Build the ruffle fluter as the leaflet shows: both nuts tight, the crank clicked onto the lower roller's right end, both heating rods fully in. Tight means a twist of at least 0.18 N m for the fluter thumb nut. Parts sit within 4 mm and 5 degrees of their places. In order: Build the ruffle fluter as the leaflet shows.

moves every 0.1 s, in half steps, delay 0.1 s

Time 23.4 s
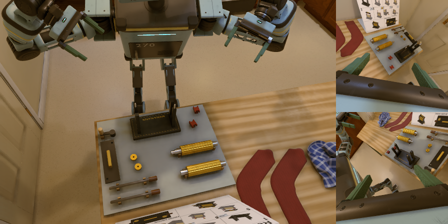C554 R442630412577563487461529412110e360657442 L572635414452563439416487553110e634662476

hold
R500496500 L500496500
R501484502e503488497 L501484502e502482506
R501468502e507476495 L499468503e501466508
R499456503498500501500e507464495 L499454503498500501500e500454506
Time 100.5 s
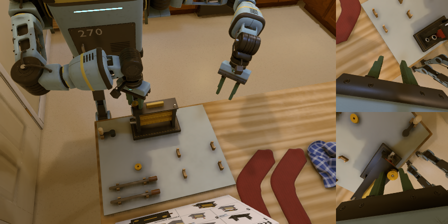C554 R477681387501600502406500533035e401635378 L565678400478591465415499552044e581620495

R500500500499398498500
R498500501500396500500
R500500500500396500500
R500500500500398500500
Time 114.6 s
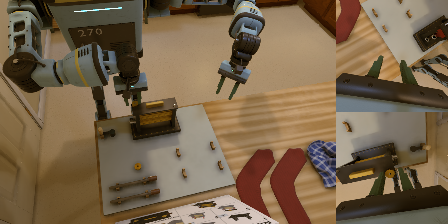C554 R474675384503600499403502477035e398630376 L565678400478591465415499552044e581620496

R454488447484472491500
R460512451483472489500
R466536457483472489500
R471558464484472491500
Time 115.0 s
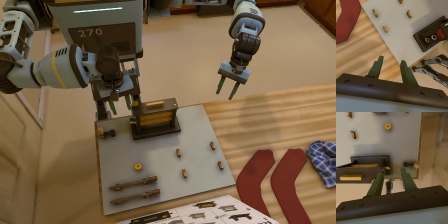C554 R465675373512599488410505457044e384628373 L565678400478591465415499552044e581620496

R476570471484472491500
R478576472483472489500
R478574472483472489500
R479574474483472489500
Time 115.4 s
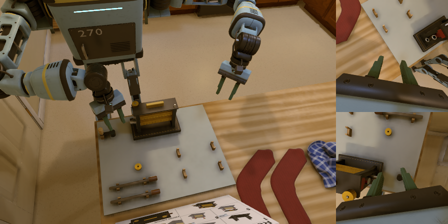C554 R459690366522595478421504438044e372636374 L565678400478591465415499552044e581620496

R482568477483474489500
R485554482486480492500
R489536487492486495500
R495520491495492498500
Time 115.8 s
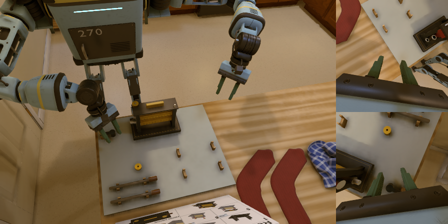C554 R455703362532591473433501425044e362643377 L565678400478591465415499552044e581620496

hold
hold
hold
B501502499
B505507497
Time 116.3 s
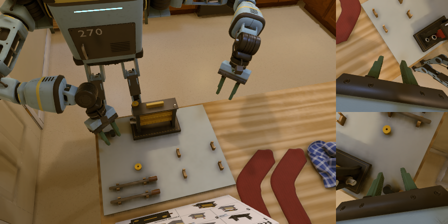C554 R455705361533590472435500424044e361644378 L565678400478591465415499552044e581620496

B512514493
L506504498500500500500 B518520490
B522526487
B525530485
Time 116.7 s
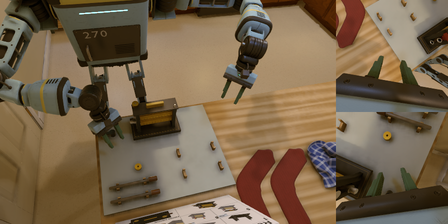C554 R460705357532590471433500425044e365644376 L571678393477591465416500554044e587620490

B527532484
B527532484
B526531485
B524528486
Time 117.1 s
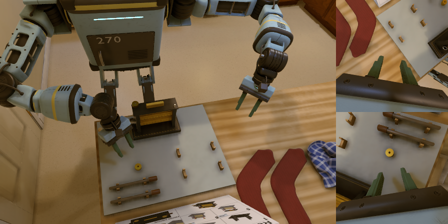C554 R470705347531590469430500429044e376644371 L583678378475591467419499558044e604620474

B520524488
B514518491
B509511495
hold
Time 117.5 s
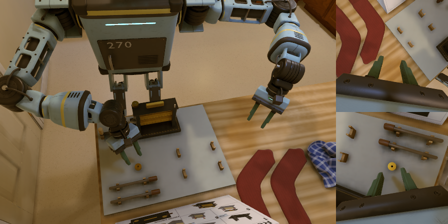C554 R477705340530590469427500431044e385644367 L591678367474591468421499561044e616620462

hold
hold
hold
hold
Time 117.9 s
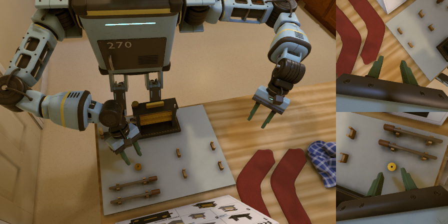C554 R477705340530590468427500431044e385644367 L590678367474591467421500561044e617620461

hold
hold
R500502500
R505514496
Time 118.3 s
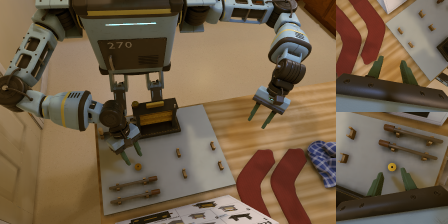C554 R477705340530590468427500431044e385644367 L591678367474591467421499561044e617620461

R508528493
R511536489
R512534487
R509532490
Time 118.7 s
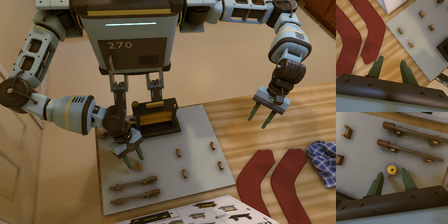C554 R479711338530590469427500431044e388647367 L591678367474591467421499561044e617620461

R507526491
R506516493500502500500
R504506499
R502502499500500500500
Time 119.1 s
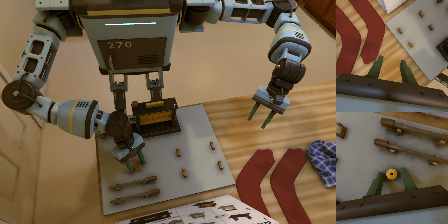C554 R480716337529590469427500432044e390650367 L591678367474591467421499561044e617620461

hold
hold
R500500500500500500460
R500500500500500500460
R500500500500500500460
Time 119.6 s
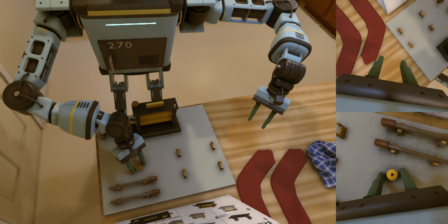C554 R480716337529590469427500432036e391650367 L591678367474591467421499561044e617620461

R500500500500500500471
hold
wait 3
R500486500
R501468502
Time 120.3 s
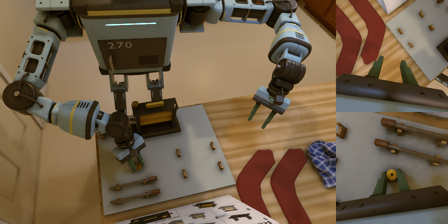C554 R480716337529590469427500432025e391650367 L591678367474591467421499561044e617620461

R505456507500498500500
R510452515500494500500e500470489
R521440531500486500500
R531430546503480501500
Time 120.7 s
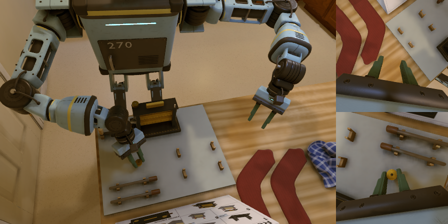C554 R482708338530590469428500430025e390646366 L591678367474591467421499561044e617620461

R537426552501478502500
R541424555500476500500
R543426561500474500500
R544430564500474500500
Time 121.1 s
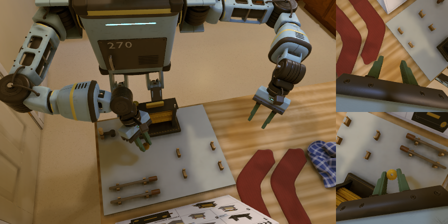C554 R490691349535590475441500419025e394638363 L591678367474591467421499561044e617620461

R547440572502474499500e545466489
R551448577502472499500e552468490
R555462581500472500500
R557472585500474500500
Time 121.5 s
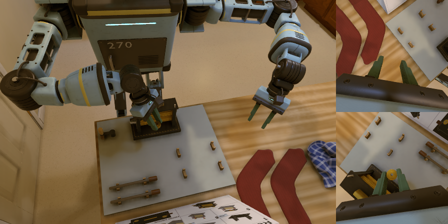C554 R500678364540590482458501409025e403631360 L591678367474591467421499561044e617620461

R553484580500478500500
R547492572502480499500
R537498556501484497500
R526500539499488498500
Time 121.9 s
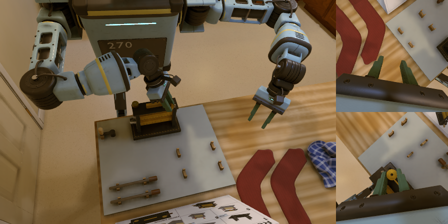C554 R512674381542590490475501403025e417630360 L591678367474591467421499561044e617620461

R512500521
hold
hold
hold
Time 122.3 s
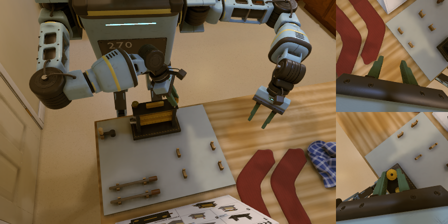C554 R516673387543590492480500402025e422630361 L591678367474591467421499561044e617620461

R501506497502500499500
R502512495501502497500
R500512496
R499510498
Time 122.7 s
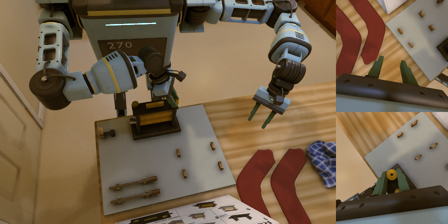C554 R516675386544589492479501402025e421631361 L591678367474591467421499561044e617620461

R500510500
R500510500
R500510500
R499510498
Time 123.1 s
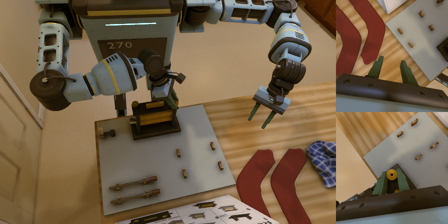C554 R516677386544589492479501402025e421633361 L591678367474591467421499561044e617620461

R500510500
R500510500
hold
hold
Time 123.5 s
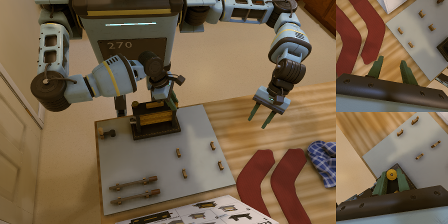C554 R516679386544589492479501402025e421634362 L591678367474591467421499561044e617620461

R499502498500500500512
hold
hold
hold
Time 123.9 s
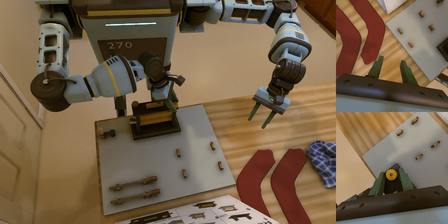C554 R516680386544589492479501402037e421634362 L591678367474591467421499561044e617620461

R501500502501500502500
R501500502502500510500
R500502500504500520500
R500504500507500529500
R500504500507500534500
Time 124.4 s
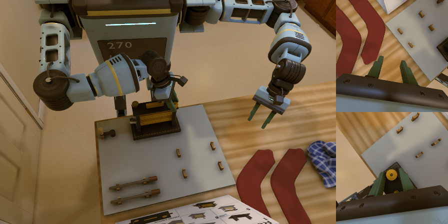C554 R516680386537593493479501402037e424632362 L591678367474591467421499561044e617620461

R500502500507500536500
R498500501507500534500
R498498501505500530500
R498500501503492525500
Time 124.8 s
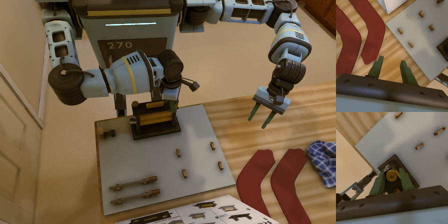C554 R516680386512599500479502402037e436628364 L591678367474591467421499561044e617620461

R500502500501458514500
R499500498500422504500
R499500498500404500500
R500500500499402498500
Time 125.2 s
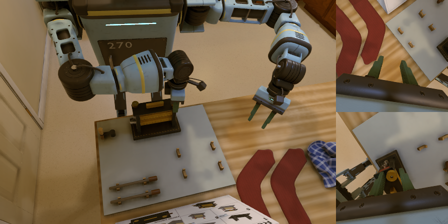C554 R515680386500600502510502401037e441625366 L591678367474591467421499561044e617620461

R500500500501402497500
R500500500500402500500
R500500500500402500500
R500500500500402500500
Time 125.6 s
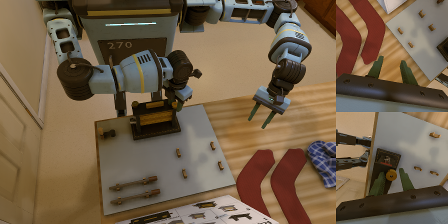C554 R515680386501600502574501433037e441624366 L591678367474591467421499561044e617620461

R500500500500402500500
R500500500502400499500
R500500500502402499500
R500500500499402498500
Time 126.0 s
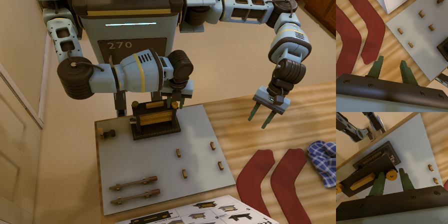C554 R515680386501600502600499502037e441623366 L591678367474591467421499561044e617620461

R500500500499400498500
R500500500500402500500
R500500500500402500500
R500500500500402500500
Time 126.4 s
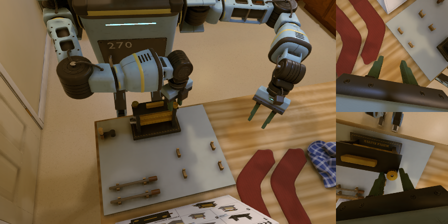C554 R515680386501600502573498569037e441623366 L591678367474591467421499561044e617620461

R500500500500402500500
R500500500500408500500
R500500500500442500500
hold
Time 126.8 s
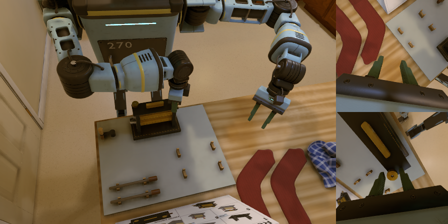C554 R515680386500600502509498600037e441622366 L591678367474591467421499561044e617620461

hold
hold
hold
R501498502500500500463
hold
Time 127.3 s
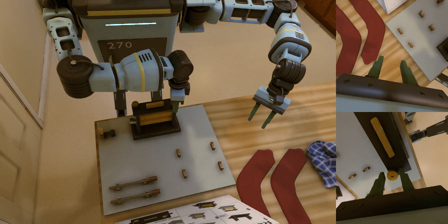C554 R515680386500600502500498600037e441622366 L591678367474591467421499561044e617620461

hold
hold
R500500500500508500500
R500500500500546500500
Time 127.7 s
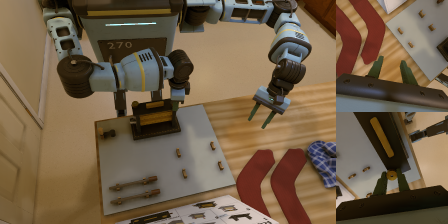C554 R516680386500600502500498600025e441622366 L591678367474591467421499561044e617620461

R500500500500584500500
R500500500500602500500
R500500500500608500500
R500500500500608500500
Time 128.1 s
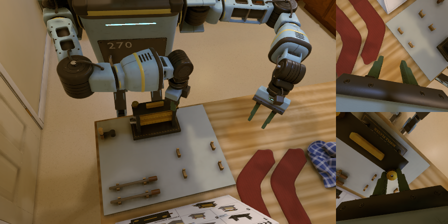C554 R515680386501600502551498586025e441622366 L591678367474591467421499561044e617620461

R500500500500608500500
R500500500501608502500
R501500502501608502500
R501500502501608502500
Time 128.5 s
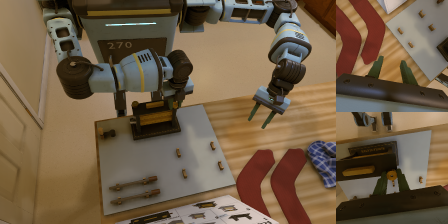C554 R515680386501600502597499522025e441623366 L591678367474591467421499561044e617620461

R501500502501608502500
R501500502501608502500
R503500501501608502500
R503500501501608502500
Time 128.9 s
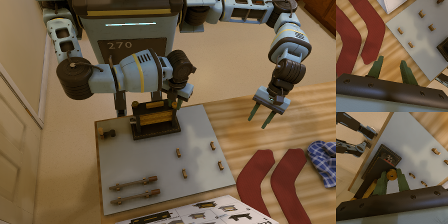C554 R515680386501600502583500444025e441624366 L591678367474591467421499561044e617620461

R503500501501608502500
R503500501500608500500
R503500501500608500500
R503500501500606500500
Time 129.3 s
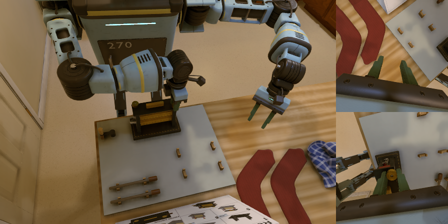C554 R515680386501600502517501401025e441625366 L591678367474591467421499561044e617620461

R504500500500606500500
R504500499500608500500
R504500499500608500500
R504500499500608500500
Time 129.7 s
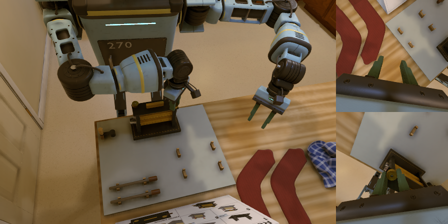C554 R515680387501600502440502420025e441626366 L591678367474591467421499561044e617620461

R504500499500610500500
R504500499500608500500
R502500499501606502500
R502500499501608502500
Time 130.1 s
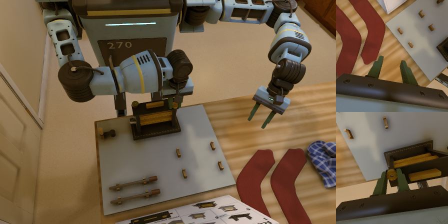C554 R515680387501600502401501488025e441627366 L591678367474591467421499561044e617620461

R502500499501608502500
R502500499501608502500
R502500499501600502500
R502500499501564502500
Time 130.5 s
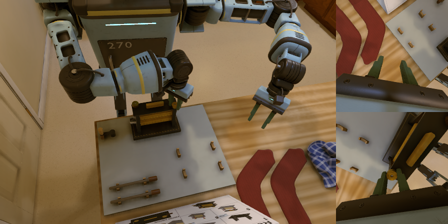C554 R515681387501600502423500564025e441629367 L591678367474591467421499561044e617620461

hold
hold
hold
R502500499500500500511
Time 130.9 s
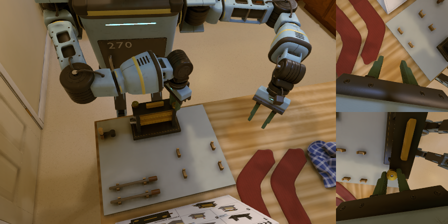C554 R515681387501600502444499583025e441630367 L591678367474591467421499561044e617620461

hold
R500500500
hold
R498500501500476500500
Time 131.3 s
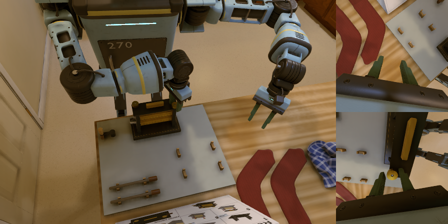C554 R516681386501600501444499583036e441630367 L591678367474591467421499561044e617620461

R500500500500436500500
R500500500500408500500
R500500500500398500500
R500500500500396500500
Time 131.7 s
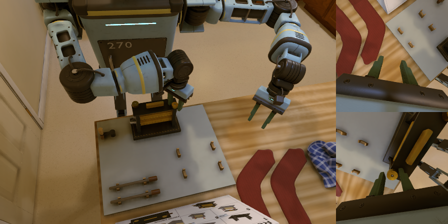C554 R516681387501600502416500554036e441629367 L591678367474591467421499561044e617620461

R499500498500398500500
R500500500500398500500
R500500500502398499500
R500500500502398499500
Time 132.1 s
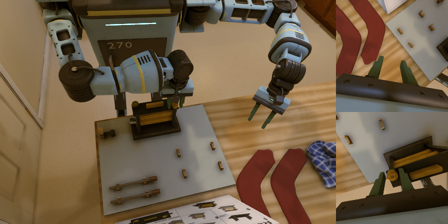C554 R515681386500600502402501480036e441627366 L591678367474591467421499561044e617620461

R499500498499398498500
R500500500499398498500
R500500500500396500500
R500500500500396500500
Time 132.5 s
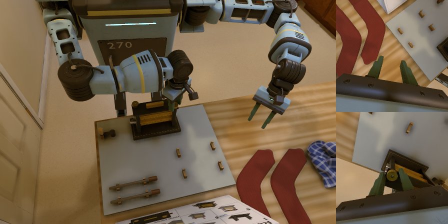C554 R515680386501600502444502417036e441625366 L591678367474591467421499561044e617620461

R500500500499398498500
R500500500501398497500
R500500500500398500500
R500500500500398500500
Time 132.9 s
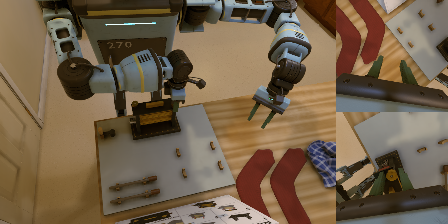C554 R515681386501600502518502402036e441624366 L591678367474591467421499561044e617620461

R500500500500398500500
R500500500500398500500
R500500500500398500500
R500500500502398499500
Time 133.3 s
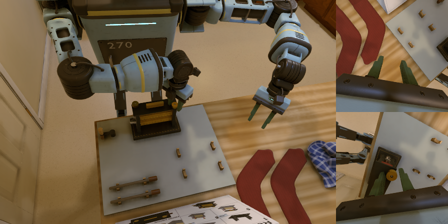C554 R515680386501600502581500442036e441623366 L591678367474591467421499561044e617620461

R500500500502398499500
R500500500499398498500
R500500500499398498500
R500500500500398500500
